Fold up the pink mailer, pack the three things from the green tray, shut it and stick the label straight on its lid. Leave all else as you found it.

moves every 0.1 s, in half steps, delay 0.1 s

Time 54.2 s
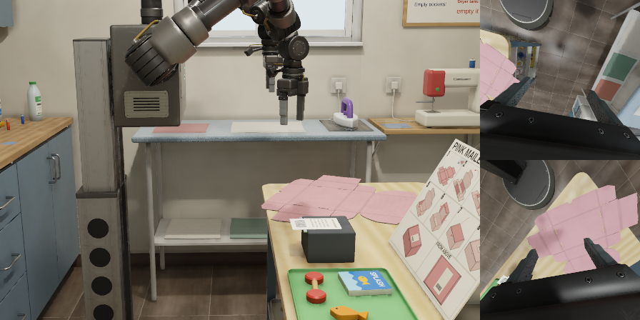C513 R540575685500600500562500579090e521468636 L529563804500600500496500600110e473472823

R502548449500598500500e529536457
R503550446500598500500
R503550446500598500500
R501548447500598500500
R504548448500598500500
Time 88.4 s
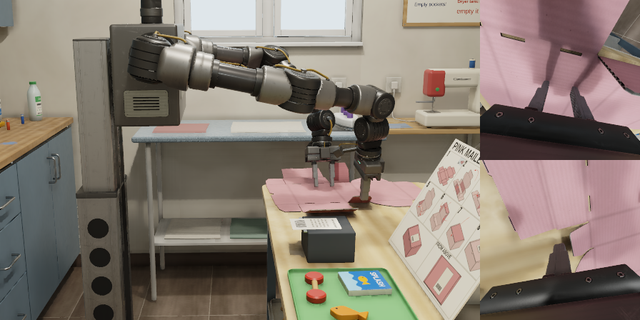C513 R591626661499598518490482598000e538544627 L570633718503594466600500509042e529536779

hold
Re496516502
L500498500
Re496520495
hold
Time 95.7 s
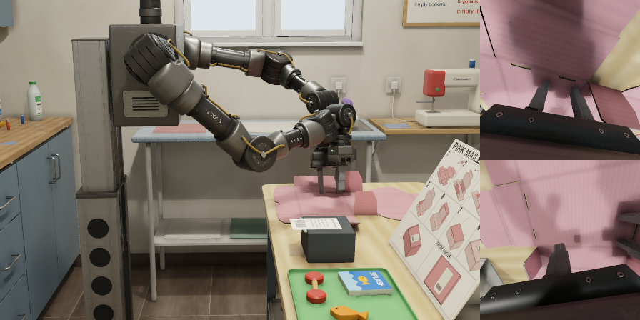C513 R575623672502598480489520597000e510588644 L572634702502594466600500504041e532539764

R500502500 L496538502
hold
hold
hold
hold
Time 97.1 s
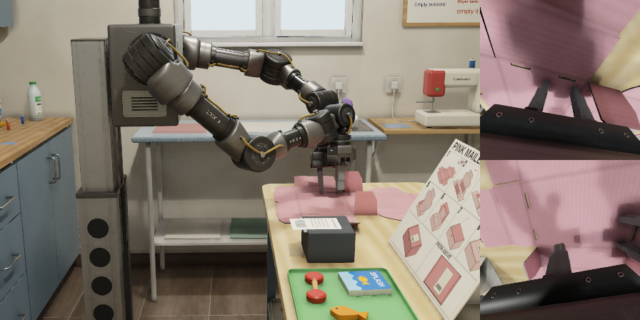C513 R575622672502598480488520597000e510588644 L572634702502594465600500504041e532539764

L493558503
L493558505503504503500
hold
hold
hold
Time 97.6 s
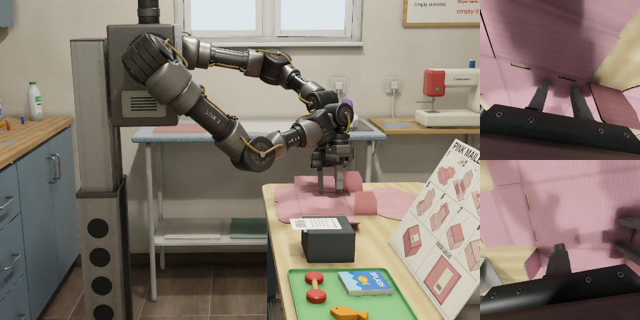C513 R574622672502598480487520597000e510589643 L572634702501594465600500503041e532539763

hold
hold
R512508502
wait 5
Re497500508
hold
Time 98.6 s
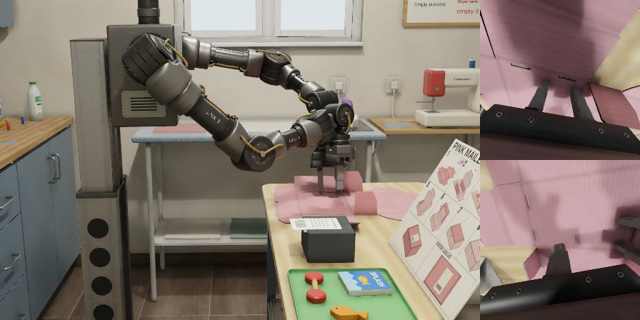C513 R574622672502598480487520597000e510588644 L572634702501594465600500503041e532539764

R509508500500500500540e497498512
R526500495505498487500e492508497 L493544505
R549492492512496467500 L493526505
R564482487517494449500 L493506503e501490502
R564478487519492444500 L493486503
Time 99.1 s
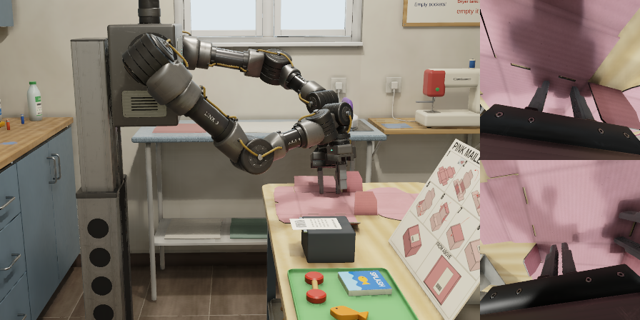C513 R578621671512598484488518598016e509590643 L572634702501594465600500503041e533539764

R562472488518492442500 L493480505
R560472487518492442500 L497482503
R560472487518492442500 L498494501500500500500
R560476487519490444500
R540484487522480460500
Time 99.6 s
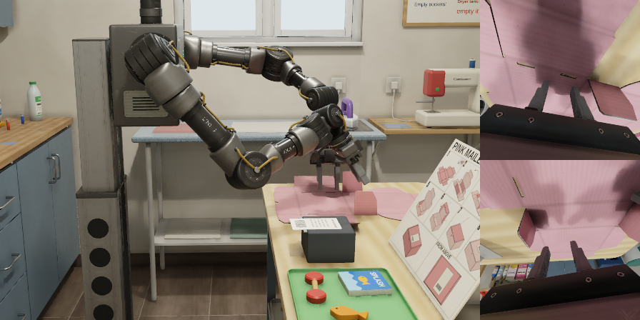C513 R593615669556583499488509599040e506596624 L571631702500594467600501502042e533536765

R510492487525462483500e461530480
R485500487523450499500e460532528
R476500489523444503500e487512536
R459506496514444507500e512492523 L500500500
R438508503500444511500e531476491
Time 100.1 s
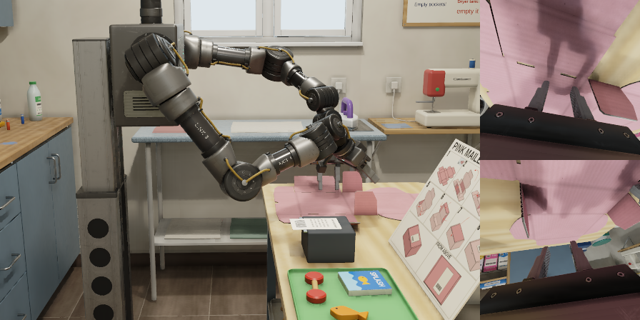C513 R596612666564570532460494591040e500600619 L571631702500594466600501502042e533536765

R427506508487450510500e543460429
R423506509482456508500e551444382
R421510508478460510500e553430370
R413514511476456510500e554416389
R405514513472452512500e556404413
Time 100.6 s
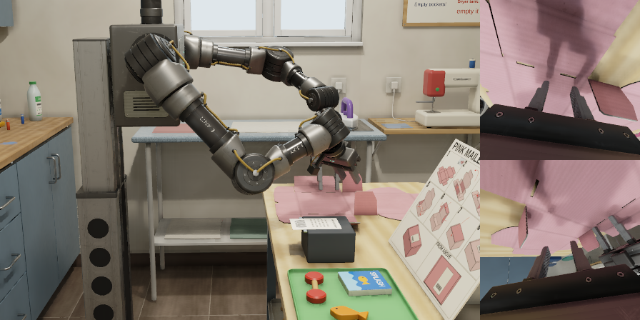C513 R580614667543577548428497569040e509591603 L571631702500594467600501502042e533536765

R397516514471448513500e557400436 L502502488500502500500
R393514516470446511520e559402466 L502502475500504500500
R401522528466450512500e567404508 L502502464500506500500
R413532540459456511540e575404557 L502502464
R420540552455460511500e576404600 L505502465502504499500
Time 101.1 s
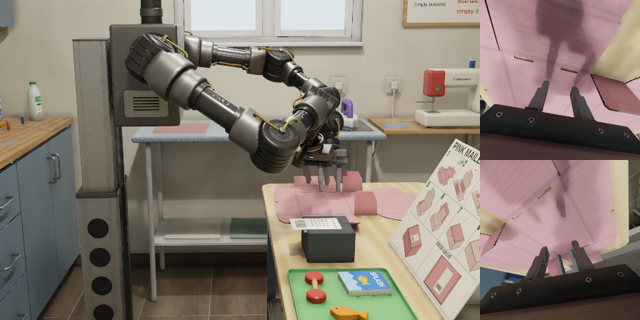C513 R556617672518590540407503535052e522570590 L572632698499594467600501500042e533536761

R423544558453462507500e566410628 L504502468502504499500
R428550560451466508500e551420659 L502502480500504500500
R436556558452472505500e529440677 L500500489
R461540541466482502500e510466633
R483518521483492501500
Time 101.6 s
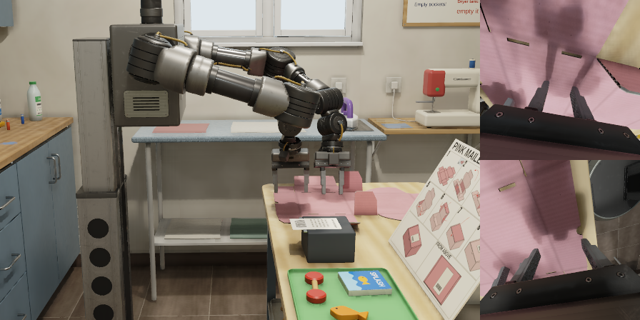C513 R538628685504600507400503505080e536550622 L572632692498594467600501497042e534537754

hold
hold
hold
hold
hold
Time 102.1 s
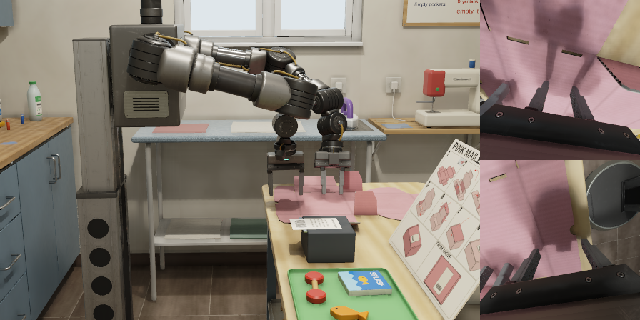C513 R536631687503600499400503502080e536548630 L572632691498594467600501497042e534537754

R496498502
R494496501
R491496500 L500500500
R494496501
R496498502
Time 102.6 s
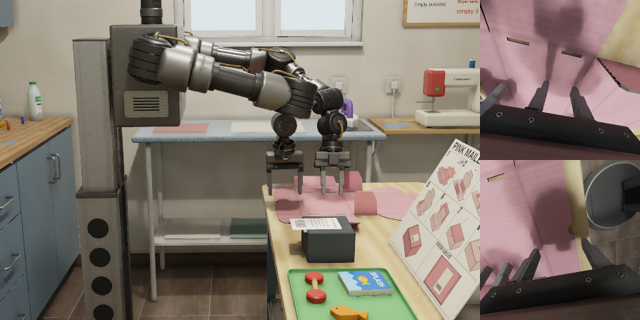C513 R535630687503600499400503501080e536548630 L572632692498594467600501497042e534537754

hold
hold
hold
R505516502501500497500e501494506 L501510493
R511530504e502488510 L506520489499498498500
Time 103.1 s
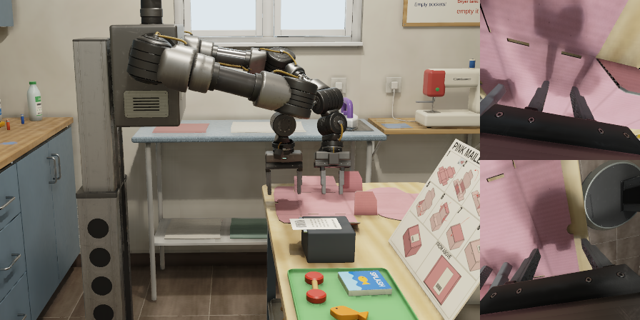C513 R535630688503600499400503501080e536548631 L572632692498594467600501497042e534537754

R510534502e501490513 L504528489
R507524501e501492508 L502524495
R507512501e502488506 L501520497
R513504499e503486503 L499520498
R519504498e503484503
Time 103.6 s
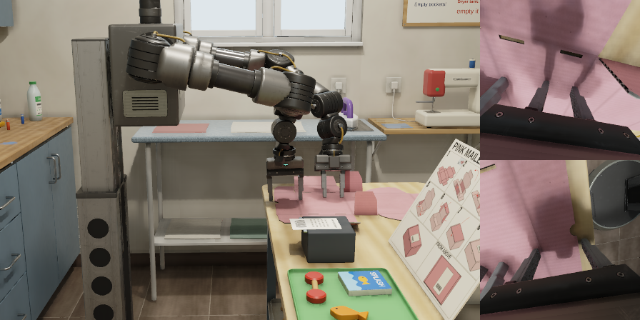C513 R536635688504600499400504501080e537546632 L573634691500594466600500498041e533539751

R523504499499502498500e503482503 L497520497
R519496498499502498500e504478505
R514488498e505472507
R514480498e506466504
R517474499e506462504
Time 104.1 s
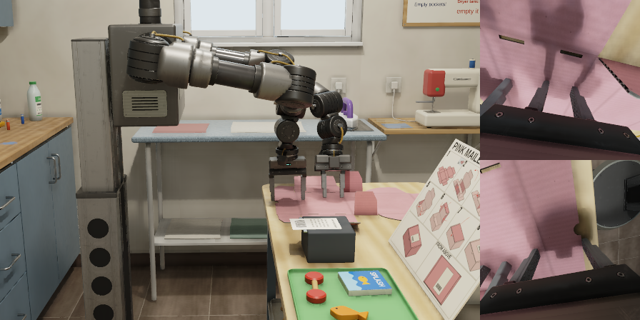C513 R538634688503600500400503502082e537541633 L573634691500594467600500498041e533539751

R519470498499500492500e505460502
R522466499499500487500e504460505
R523464499501500482500e504458505
R522466499500502480500e503454507
R506484499501502487500e501464513 L497520499
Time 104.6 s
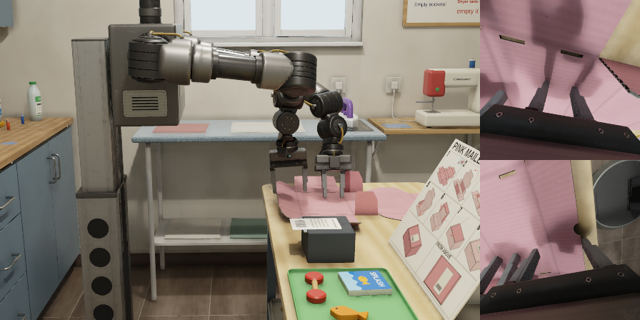C513 R539628688508600499400508501082e539533634 L573634690500594467600499498041e533539751

R485510496499502498500e500488509 L499520498
R472532466500500504500e502514480
R471540434e505526446
R487538414499500498500e507520430
R496532417501500497500e502530423
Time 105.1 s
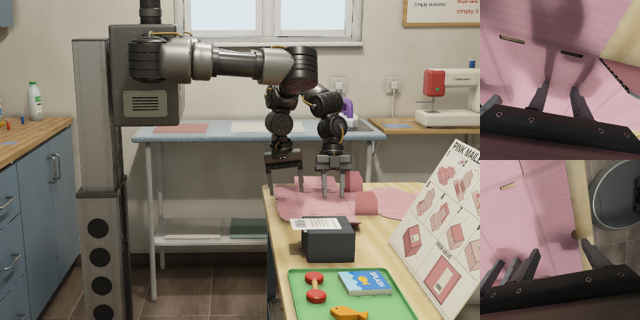C513 R536630683512599499401512502080e539531632 L573634690499594466600500498041e533539751

R503520446501500497500
hold
R504502498
hold
hold
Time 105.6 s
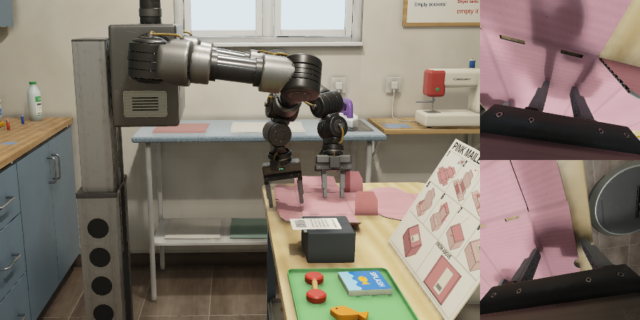C513 R535634671514599500401514502080e539535621 L573634690499594467600500498041e533539751

hold
hold
R506502498
R507504497
R507504497
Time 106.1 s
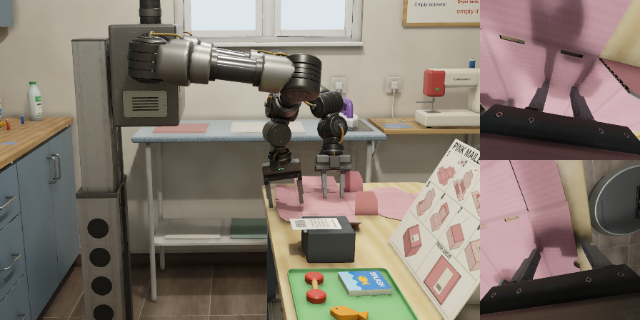C513 R535634671514599499401514502080e539535621 L573634690499594467600500498041e533539751

hold
hold
R515500495498498496500
R525498491499498492500
R527490493500498489500
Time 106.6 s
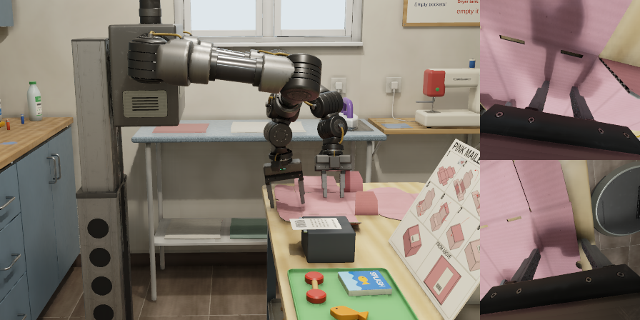C513 R537634671515599499401515501080e539535620 L573634690500594466600500498041e533539751

R520480496500500489500
R522464499501500487500
R526454500500500485493
R538448501499500483500
R546448502500500485486
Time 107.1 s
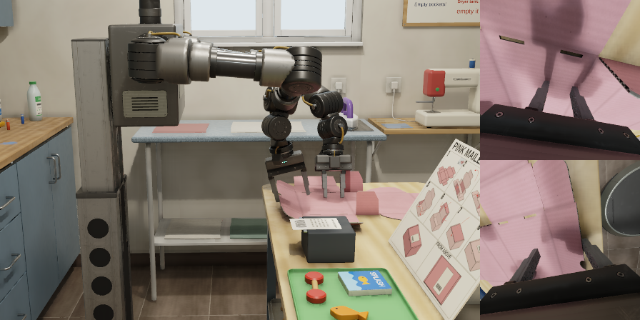C513 R540627670525597499403525501081e540530620 L573634690500594466600500498041e533539751

R562458502
R574472500501502497489
R578492499501502506500e502484484
R575508498500500511488
R563526499501500513500
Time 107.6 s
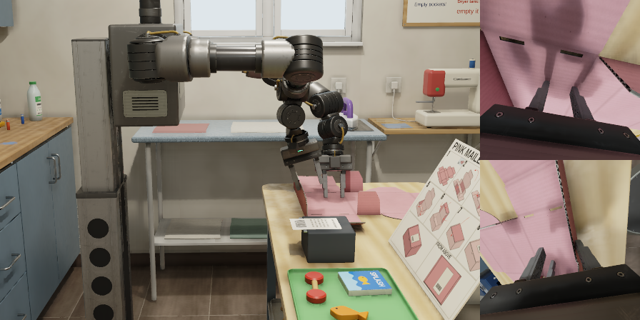C513 R554619670526596499404526501052e540523618 L574634690500594466600499498040e533539751

R551534497501500513493
R534536498500500511500
R525532498
R513522499499500498500
R506514499499500492500
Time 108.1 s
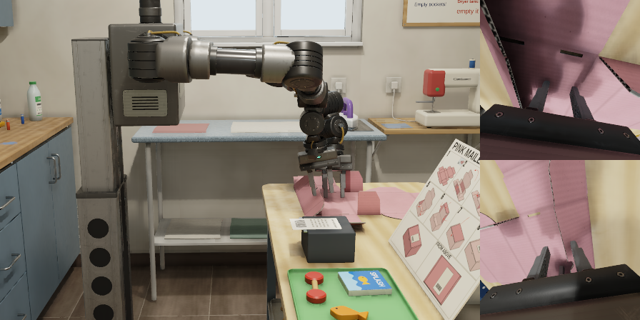C513 R562625670518598500402518500040e540527618 L574634690500594466600499498040e533539751

R490494498500502480500
R471472499500500470500
R449460498499500463500
R437458501497500464480e501462548 Le498510496
R436466499499500477500e500462555
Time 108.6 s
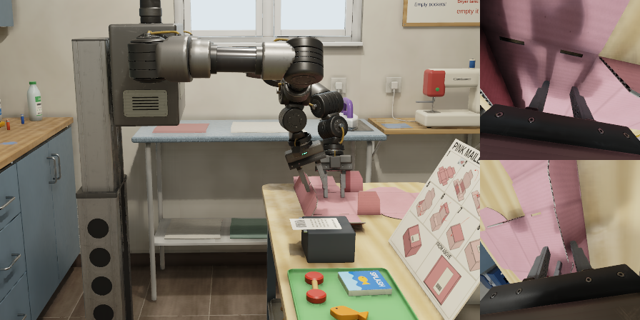C513 R555620670537593499407537501040e540524618 L574634690500594466600500498040e533539751

R440476498500500489460e496454552
R435498485496502506500e494458553
R427520473491502515500e495472544
R435538456487502521500e499504518
R450546445488502523500
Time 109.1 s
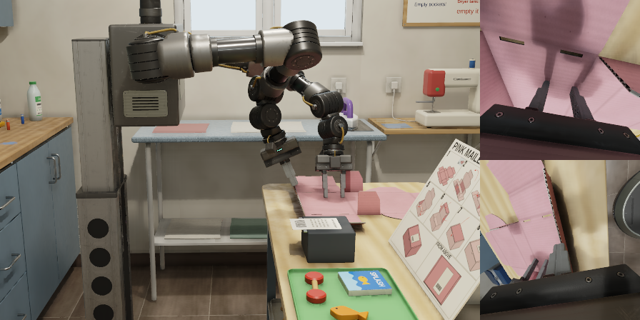C513 R539618666539592496408539500000e539515630 L574634690500594466600500498040e534539751

R475550432488504523500
R492552425488504523500e506546428
R501552421487504521500e502546425
R502550425489502520500e498540429
R502532449e499516457
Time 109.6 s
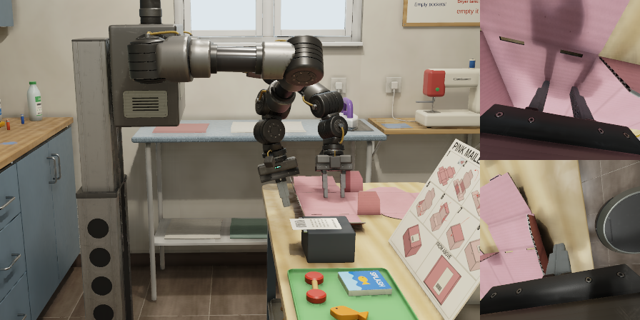C513 R534630650522596485402522500000e540524619 L574634690500594466600500498040e534539751

R501514478496500506500e501504482
hold
hold
hold
hold
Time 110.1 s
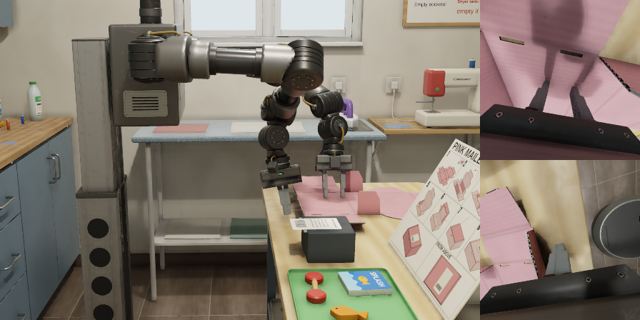C513 R534632645518597483402518499000e540527614 L574634690500594466600500498040e533539751

R521494478513496494500e491498434
R541486458524490490500e476506360
R560486452533490490500e461510319
R564492468536494497500
R570490489535496506500
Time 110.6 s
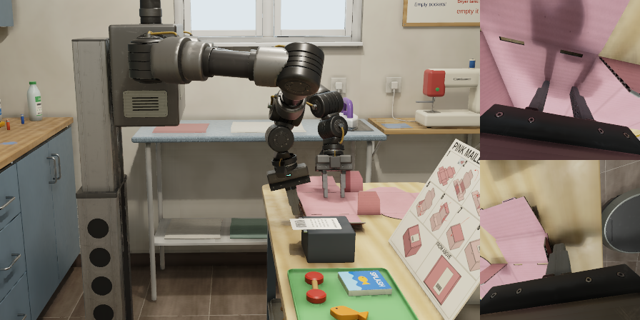C513 R541630639523597499403523497000e536527594 L574634690500594466600500498040e534539751

R568486512535496515500
R564486533529496522500
R556490548522496530500
R543496560512496534500
R527500562504496533500
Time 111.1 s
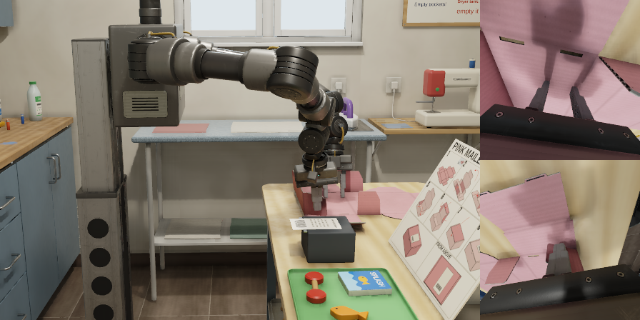C513 R555627644506597522400507498000e530528579 L574634690500594467600500498040e534539751

R511508565495496533500
R498512560488496532500e535500616
R484518555481496526500e530504620
R478520549477498518500
R471524539477498512500
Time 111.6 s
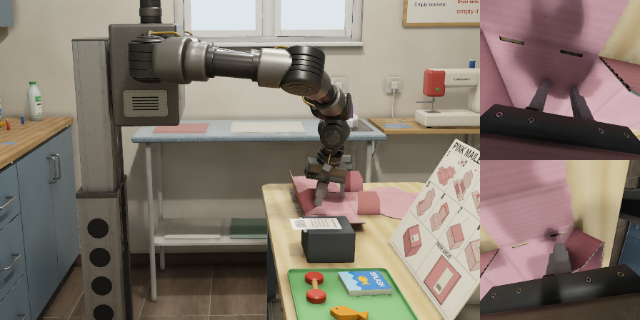C513 R555629658481597514402481496000e538529603 L574634690500594466600500498040e533539751

R473522527480498509500
R480518513485498505500
R492510508494500501540
R511504510502500495540
R528498520510502487540
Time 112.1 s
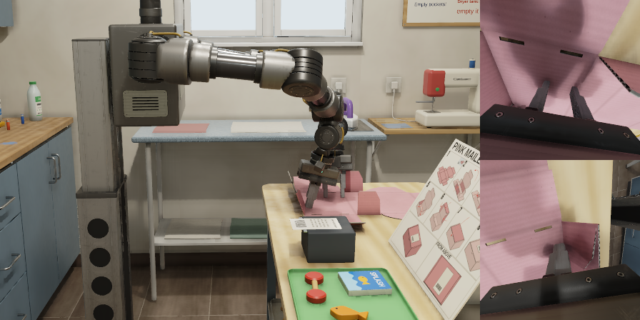C513 R550633663476597502403476498000e540532618 L574634690500594466600500498040e534539751

R540496526514502483540
R543494529514502483540
R542498527514502483540
R542500527514502481500
R543506523515502480500
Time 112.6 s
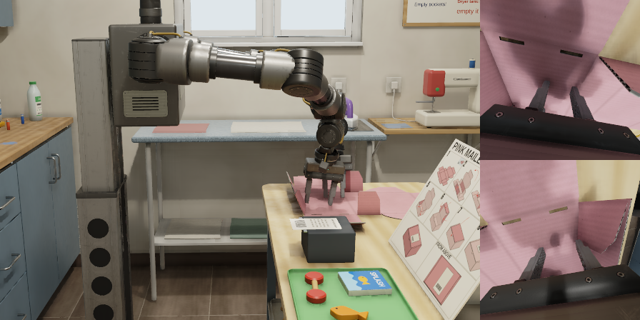C513 R558632669488599511401488497059e540532616 L574634690500594466600500498040e534539751

R542510521514502483500 L494514501501502502460
R530516513510502489500 L481478506508500499500
R516520506 L465436515515498495500
R503522501 L457396521518498492500
R496522500 L448390525520498491500
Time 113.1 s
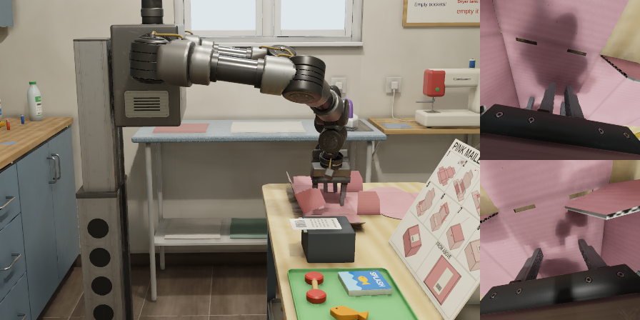C513 R566634673500598521400500498070e539535613 L570627692502596472600498499011e534534754

L430414530521498493500e500416530
L415444539522498495500
R496522500 L398470546522496495500
L390484548522496495500
L387492547521498493500e498474496
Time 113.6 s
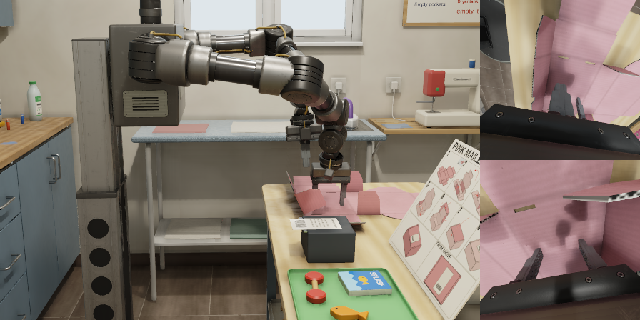C513 R566635673500598521400500498070e539535613 L550611700509599489600492501000e534517762

L392500547522498495500e501478482
L407526542520498496500e504502468
L430558539522496495500
L465592530522498495500
L501604522521498493500
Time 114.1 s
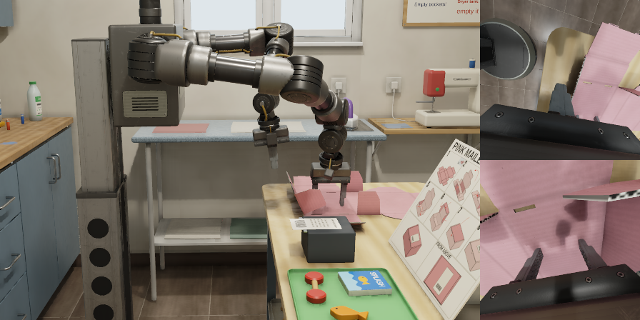C513 R566635673500598521400500498070e539535613 L527617710514599506599486501000e534517757

L533588516517498495500
L548556516514498496500
L540524511507498497500
hold
L504502500
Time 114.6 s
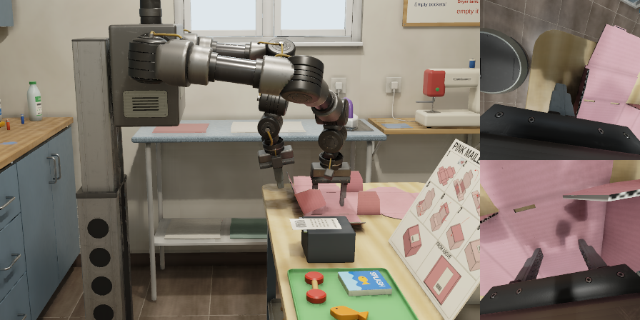C513 R566635673500598520400500498070e539535613 L534632714517597517598482501000e535530749

hold
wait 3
L506502498
hold
hold
hold
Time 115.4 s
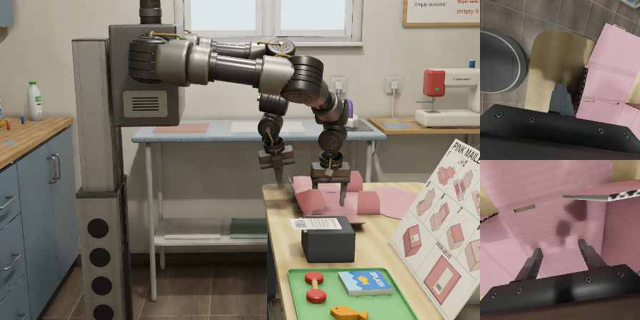C513 R566635673500598521400500498070e539535613 L534632713518597517598482501000e535530749

L511496519489502494500
L522490536478506490500
L541486543467506490500e486484635
L555486531463504496500
L566484511464504507500
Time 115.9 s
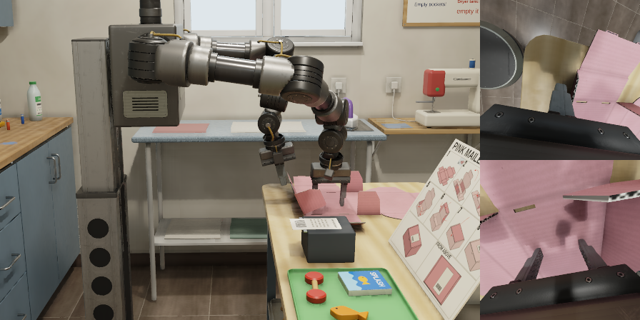C513 R566635673500598521400500498070e539535613 L537631718523597505597477500000e534528763

L569482492467504514500
L566482471471504523500
L558486453477504527500
L544492442486504532500
L529500437495504535500
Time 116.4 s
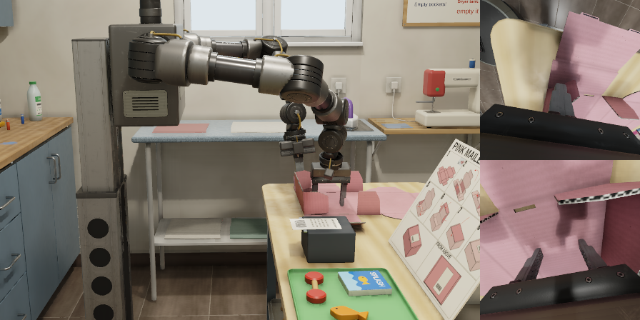C513 R566635673500598520400500498070e539535613 L552627716510597480600491502000e530528780

L514508437504504535500
L502516438512504532500
L489522444517502525500
L480524450521502519500
L474526461523502514500
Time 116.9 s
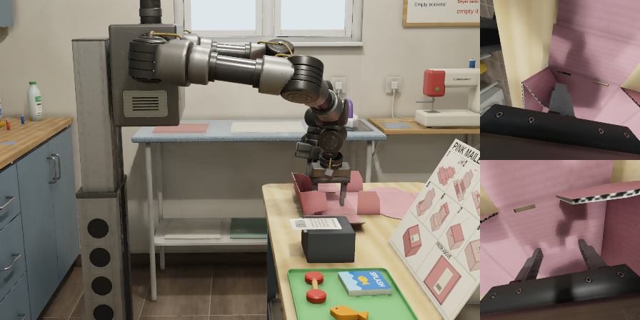C513 R566635673500598520400500498070e539535613 L554628701483597484599517500000e534531757

L475526472521504508500
L482520484515502504500
L497510493508500499500e498496470
L539494494503500481500
L580484489502500464500
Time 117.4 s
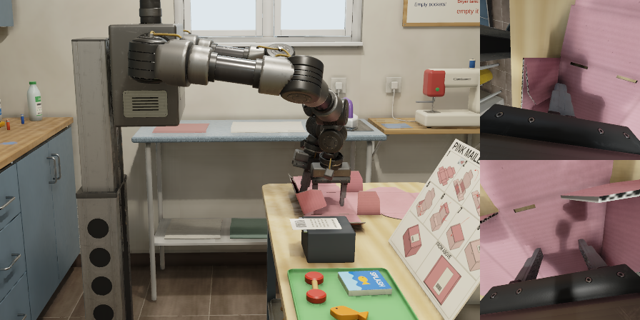C513 R566635673500598521400500498070e539535613 L549633695476597498597524501000e534533739

L610478492503500451500
L617480497502500449500
L618486506501500447500
L618490512503500451500
L621492517502498460500
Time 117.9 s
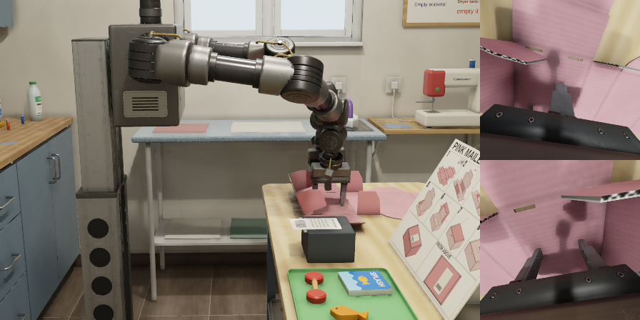C513 R566635673500598521400500498070e539535613 L572628694512599500599488501000e534528737

L623492517501498471500e497532482
L615496520500500485500e491544469
L603504525501500493500e485548441
L587502541
L566500563
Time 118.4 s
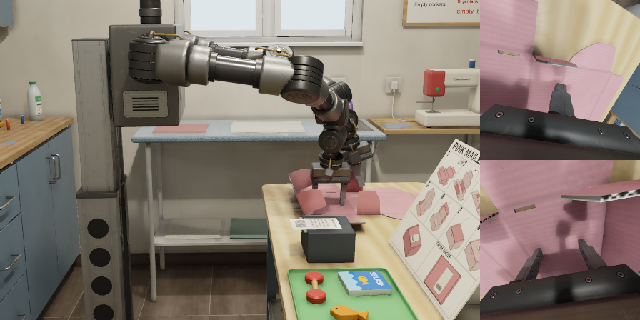C513 R566635673500598520400500498070e539535613 L598627698532595501595468501000e532535731

L532500569
L492498547
L463488514
L454474500498500496500
L455468498500500496500
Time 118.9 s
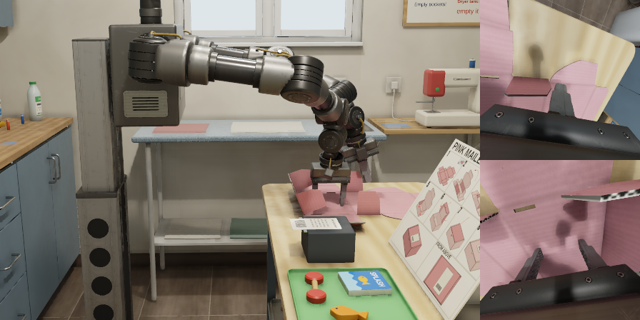C513 R566635673500598520400500498070e539535613 L603626709533594501594467501000e533534738

L454468498499500494500
L449476498499500494500
L443482499499500492500
L440492498501502493500
L438502498499502494500
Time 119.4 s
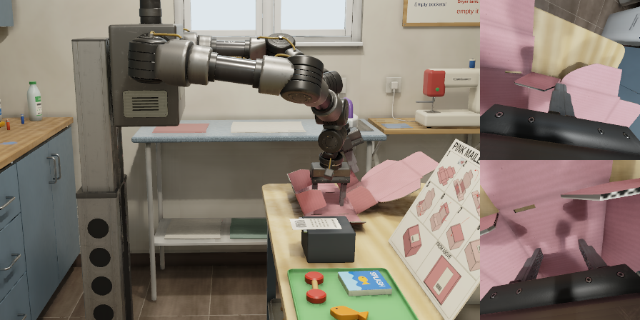C513 R566635673500598521400500498070e539535613 L593618709539592501592461502000e535525753

L438514498500500496500
L439526500500500496500
L452532501501500497500
L474530500
L496526502499500503500
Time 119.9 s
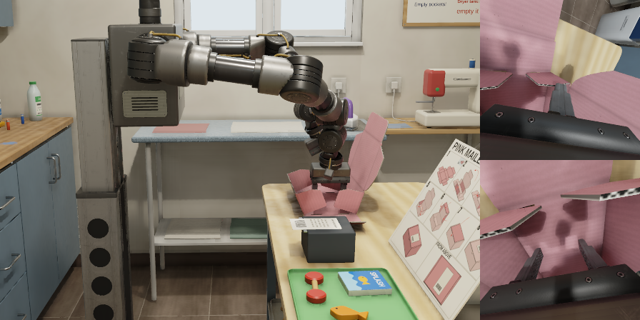C513 R566635673500598521400500498070e539535613 L578616708548588501588452501000e534524758

L505522502
hold
R497516499498500501535
R495486493494500501500e504476505
R491450489489500500500
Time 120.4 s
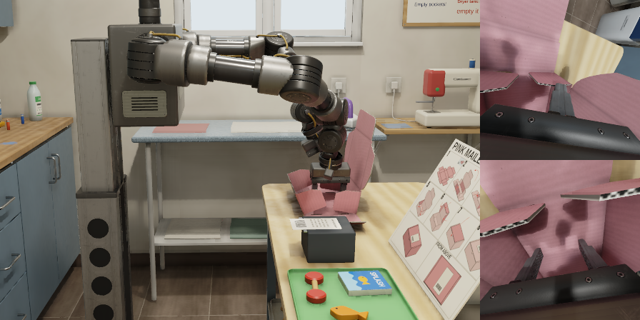C513 R566635673500598521400500498070e539535614 L577617708548588501588452501000e534524759

R493416483487498499500
R493408475485498500500
R494418457485498500500
R495434439485500500500
R496456425486500502500
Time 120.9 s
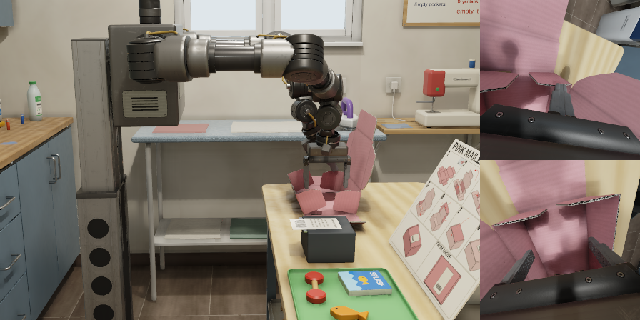C513 R563618668500599510400501496105e540521612 L577617708548588501588452501000e534524759

R494476426487498501500e492460466
R496502441490498502500e495484478
R497522462492500501500
R501534482494500502500
R506532493496500502494
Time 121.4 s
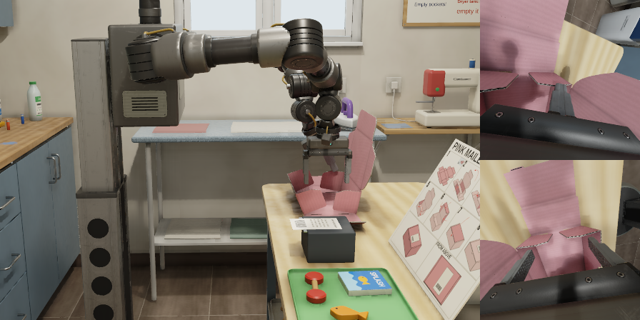C513 R562613653500600501400500496105e538514604 L577617708548588501588452501000e534524759

R513524499
R516516497
R515512495500500500494
R515512494500500500494
R513514494500500500494
